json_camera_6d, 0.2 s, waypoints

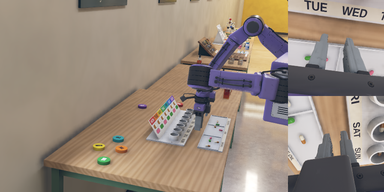R 320 91 2021, -7 96 28, -95 -15 26, 18. L 261 147 1812, -7 96 28, 34 -24 91, 30. Base. Camera 660, 6 -96 -27
{"right": {"position": [0.320, 0.091, 2.021], "rotation": [-0.294, 0.245, -0.924, -0.953, -0.147, 0.264], "gripper": 0.018}, "left": {"position": [0.261, 0.147, 1.812], "rotation": [-0.939, -0.157, 0.307, 0.338, -0.241, 0.910], "gripper": 0.030}, "base": [0.000, 0.000, 0.000]}

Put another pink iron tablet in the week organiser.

{"right": {"position": [0.369, 0.107, 2.006], "rotation": [-0.294, 0.245, -0.924, -0.953, -0.144, 0.265], "gripper": 0.018}, "left": {"position": [0.308, 0.165, 1.786], "rotation": [-0.931, -0.154, 0.332, 0.361, -0.234, 0.903], "gripper": 0.030}, "base": [0.000, 0.000, 0.000]}
